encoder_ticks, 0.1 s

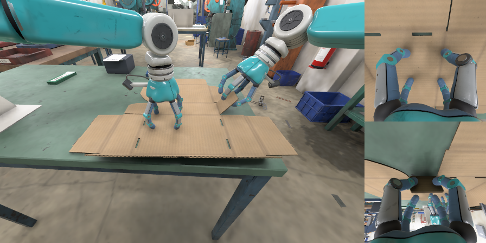R joints 57 39 -57 68 97 -66 -106, 543 -147 53, -1 54 -84, -71 59 39, 43, tips 0 -29 123, 29 0 123, 0 28 123, -28 0 123. L joints 69 19 -74 72 72 -80 -71, 480 49 16, 0 0 -100, 72 69 0, 82, tips 0 48 123, 47 0 124, 0 -47 124, -50 0 124. Torso joints 485. Base. Head 0 40. Camera 161 0 269, 77 0 -64, 0 -100 0
2699,2487,1399,2827,3151,1295,839,43,0,-29,123,29,0,123,0,28,123,-28,0,123,2832,2268,1202,2862,2867,1133,1236,82,0,48,123,47,0,124,0,-47,124,-50,0,124,485,0,0,2048,2048,2503

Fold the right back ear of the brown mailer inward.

2708,2485,1391,2836,3139,1296,865,41,0,-27,123,28,0,123,0,28,123,-28,0,123,2828,2267,1199,2859,2864,1138,1235,82,0,48,124,47,0,124,0,-48,124,-51,0,124,485,0,0,2048,2047,2502
